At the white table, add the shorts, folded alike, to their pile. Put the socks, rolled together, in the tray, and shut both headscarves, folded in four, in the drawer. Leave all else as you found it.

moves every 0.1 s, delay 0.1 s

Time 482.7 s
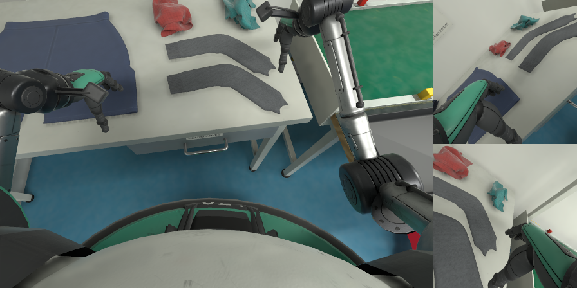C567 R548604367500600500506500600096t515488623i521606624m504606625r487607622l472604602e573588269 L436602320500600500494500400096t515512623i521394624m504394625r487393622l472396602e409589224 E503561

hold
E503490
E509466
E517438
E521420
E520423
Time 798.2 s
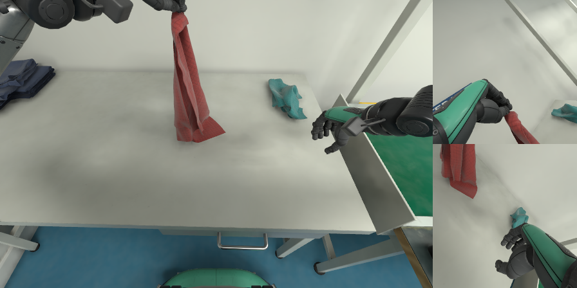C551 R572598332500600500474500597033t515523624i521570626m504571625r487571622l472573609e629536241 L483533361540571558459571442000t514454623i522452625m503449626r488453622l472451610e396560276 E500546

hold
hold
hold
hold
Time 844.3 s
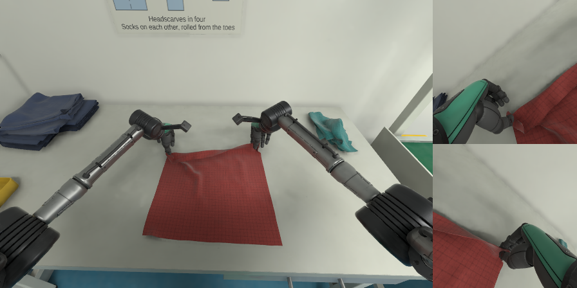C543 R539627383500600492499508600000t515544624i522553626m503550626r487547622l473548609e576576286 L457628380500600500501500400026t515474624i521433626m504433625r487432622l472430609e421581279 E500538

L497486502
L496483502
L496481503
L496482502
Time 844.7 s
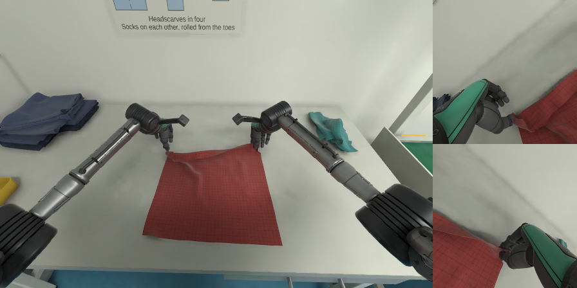C543 R539627383500600492499508600000t515544624i522553626m503550626r487547622l473548609e576576286 L456623381500600501501501400026t515474624i521433626m504433625r487432622l472430609e420580280 E500538

L497485502
L497489501
L499494501
hold
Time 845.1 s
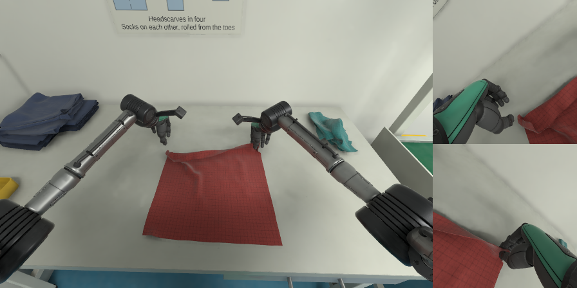C543 R539627383500600492499508600000t515544624i522553626m503550626r487547622l473548609e576576286 L455618381500600500501500400026t515474624i521432626m504433625r487432622l472430609e419578281 E500538

hold
L500500499
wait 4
L501500499500503501500t500498500i500502500m500502500r500502500l500502500
L503500497501506503500t500495499i500503499
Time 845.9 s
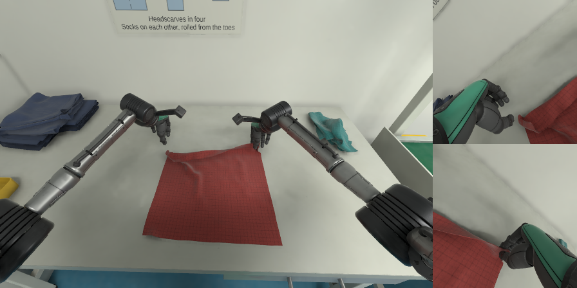C543 R539627383500600492499508600000t515544624i522553626m503550626r487547622l473548609e576576286 L455617381500600500501500400026t515474624i521432626m504433625r487432622l472430609e419578281 E500538

L505500495502511506500t500498500i500502500
L506501493503513507500t500495499i500503499e491498496
L506501493503515507500t500501500i501500500
L506501492503515507500i500499500
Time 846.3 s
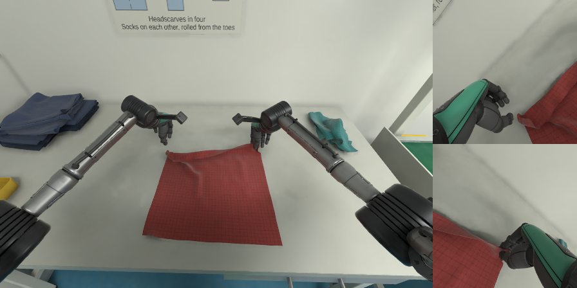C543 R539627383500600492499508600000t515544624i522553626m503550626r487547622l473548609e576576286 L456618380493600503488502401020t515470624i521435625m504435625r487434622l472432609e417578280 E500538

L506502492503515508500
L507502492504515508500
L507501493503515507500
L506501493503515507500
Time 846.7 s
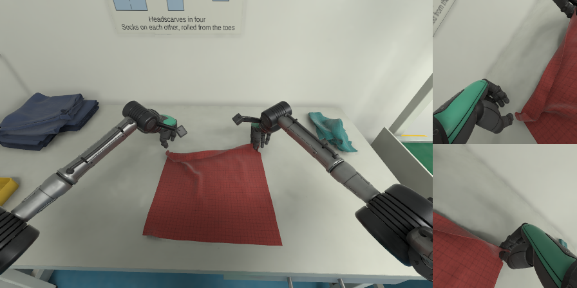C543 R539627383500600492499508600000t515544624i522553626m503550626r487547622l473548609e576576286 L459618377484598510467504406022t515472624i521435625m504435625r487434622l472432609e414578278 E500538

L506501493503514508500
L506501492503515508500
L506501492503515507500
L506501492503515507500
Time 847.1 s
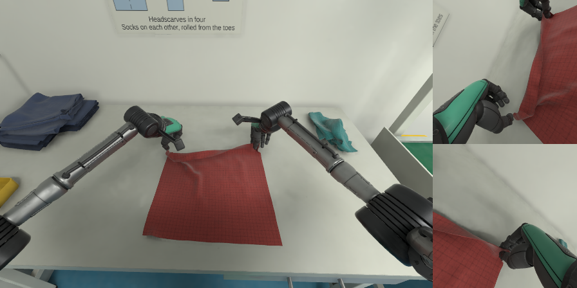C543 R539627383500600492499508600000t515544624i522553626m503550626r487547622l473548609e576576286 L461619375477595518448504414022t515472624i521434625m504435625r487434622l472432609e411577277 E500538

L506502492503514507500
L506502493503514507500
L504506495503511505500
L500510497502507504500
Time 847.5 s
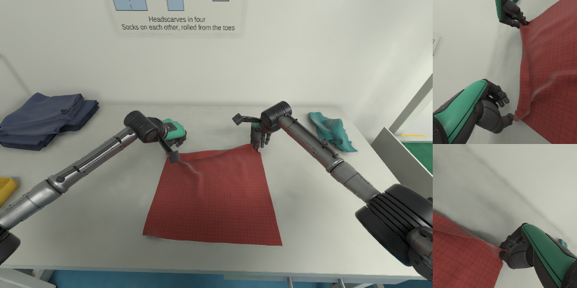C543 R539627383500600492499508600000t515544624i522553626m503550626r487547622l473548609e576576286 L463619372472592528432501427022t515472624i521434625m504435625r487434622l472432609e409577275 E500538

L498515499
L497516501
L498514501
L498510501
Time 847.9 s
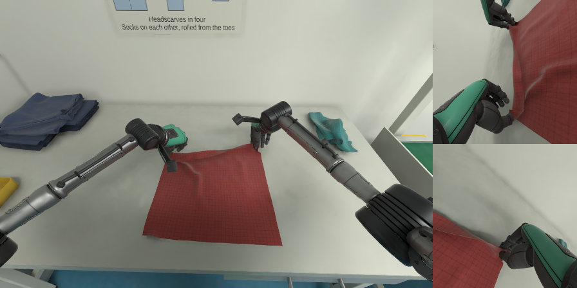C543 R539627383500600492499508600000t515544624i522553626m503550626r487547622l473548609e576576286 L463625372471590531427500431022t515472624i521434625m504435625r487434622l472432609e409578274 E500538

L499505500
hold
hold
L500500500
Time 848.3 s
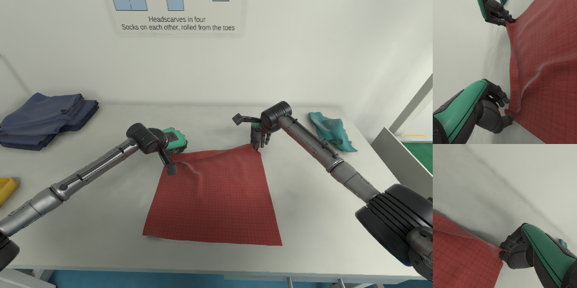C543 R539627383500600492499508600000t515544624i522553626m503550626r487547622l473548609e576576286 L462627372471590531427500431022t515472624i521434625m504435625r487434622l472432609e409578274 E500538

hold
Lt500497500i500504500m500505500r500506500l500506500
L499501500
L498501500i500504500m500505500r500506500l501506500
Lt500497500i500504500m500505500r500506500l501506500
Li500504500m500505500r500506500l500506500
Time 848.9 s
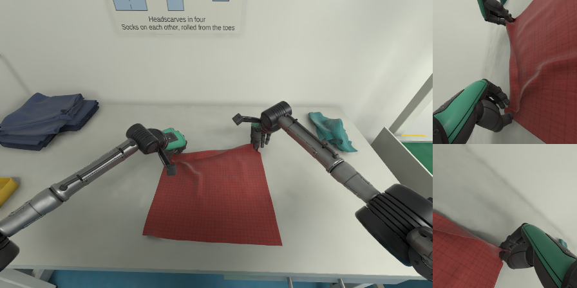C543 R539627383500600492499508600000t515544624i522553626m503550626r487547622l473548609e576576286 L462628372471590531427500431014t515469624i521439625m504440625r487440622l472439609e409578274 E500538

Lt500497501i500504500m500505500r500506500l500506500
Lt499497501i500505500m500505500r500506500l500506500
Lt499496500i500505500m500505500r500506500l500506500
Lt500494500i500505500m500505500r500506499l500506500
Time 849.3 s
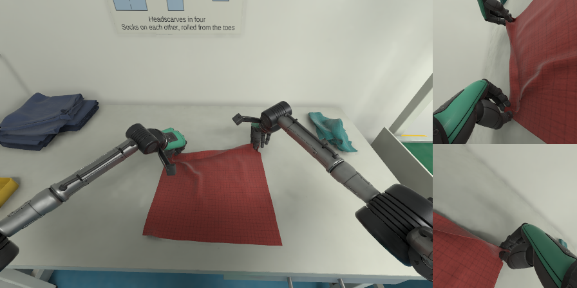C543 R539627383500600492499508600000t515544624i522553626m503550626r487547622l473548609e576576286 L462628372471590531427500431005t515466625i521444625m504446626r487448622l472446610e409578274 E500538

Lt500494500i500505500m500506500
Lt500494500i500505500
Lt500493500i500506499r500501500
Lt500492499m500502499
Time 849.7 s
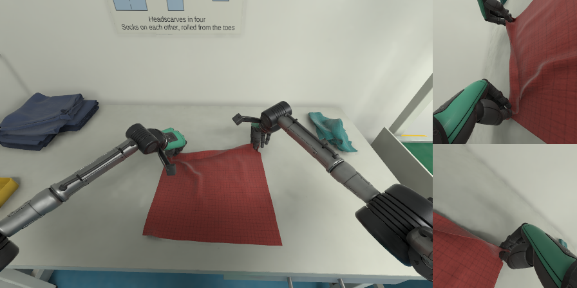C543 R539627383500600492499508600000t515544624i522553626m503550626r487547622l473548609e576576286 L462628372471590531427500431000t515462625i521448626m504451626r487453621l472451610e409578274 E500538

Lt500493499i500504499
Lt501484493i499510496m501506497
Lt503472487i498516493m501509495
Lt504465481i498520491m501511494
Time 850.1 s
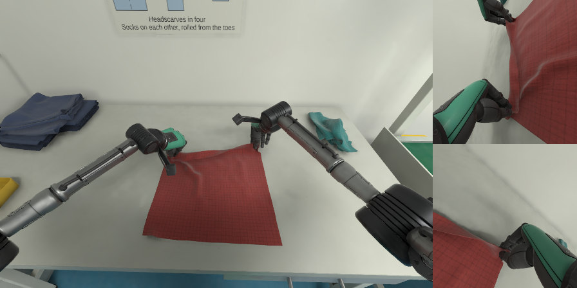C543 R539627383500600492499508600000t515544624i522553626m503550626r487547622l473548609e576576286 L462628372471590531427500431000t514459625i521451625m504452626r487453621l472451610e409578274 E500538

hold
Lt506469484i498512494
hold
hold
L499498501498498498500
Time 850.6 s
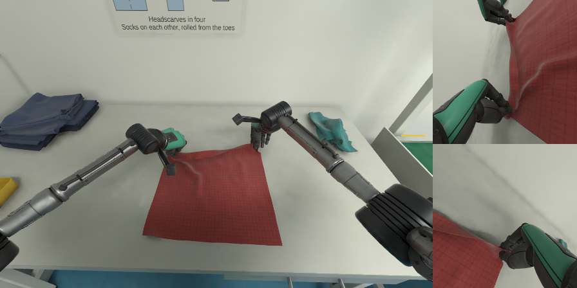C543 R539627383500600492499508600000t515544624i522553626m503550626r487547622l473548609e576576286 L462628372471591531427500431000t513454623i521456623m506450627r487453621l472451610e409578274 E500538

L498495503496495495500
L496491505494492492500
L496490506493490490500
L495489508492489489500
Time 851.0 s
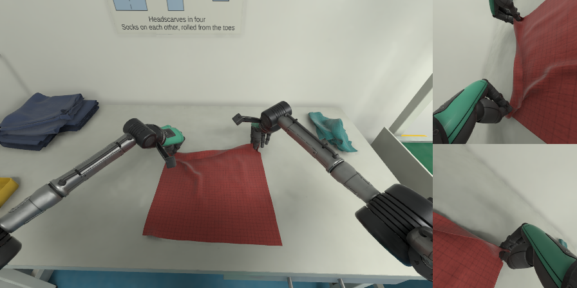C543 R539627383500600492499508600000t515544624i522553626m503550626r487547622l473548609e576576286 L461626373476594523433501426000t513454623i521456623m506449627r487453621l472451610e409578275 E500538

L495489508491488489500
L494488508491488489500
L494489507492488489500
L495493508494488489500
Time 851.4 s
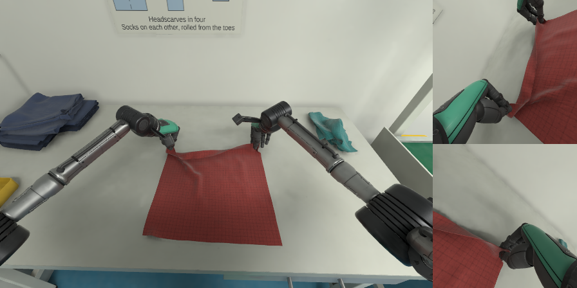C543 R539627383500600492499508600000t515544624i522553626m503550626r487547622l473548609e576576286 L459622376488599509446501416000t512454623i521456623m506449628r487453621l472451610e412576278 E500538

L496498508495487489500
L496501509496487489500
L496502509497486489500
L496503509497486489500
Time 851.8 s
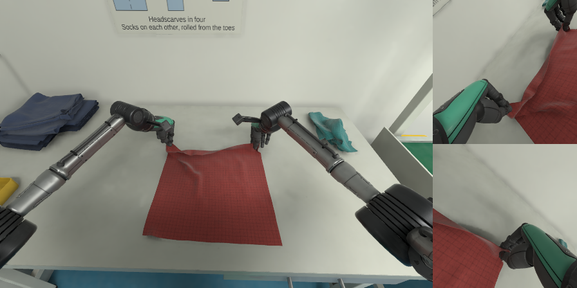C543 R539627383500600492499508600000t515544624i522553626m503550626r487547622l473548609e576576286 L458621379503600501462502407000t512454623i521456623m506449628r487453621l472451610e414576279 E500538

L496503509497486489500
L496503509497487489500
L497503508498487489500
L497503508498486489500
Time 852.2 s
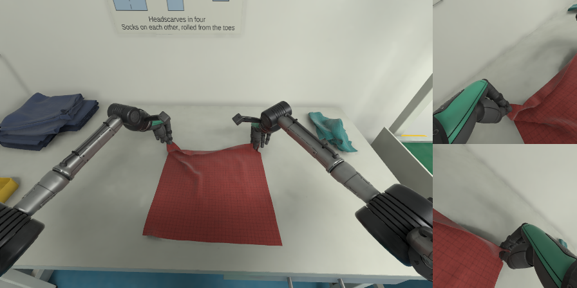C543 R539627383500600492499508600000t515544624i522553626m503550626r487547622l473548609e576576286 L457622382518598499481502402000t512454623i521456623m506449628r487453621l472451610e416577280 E500538

L497502508498486489500e502501501
L497501507498489491500
L497501505498492493500
L499501503
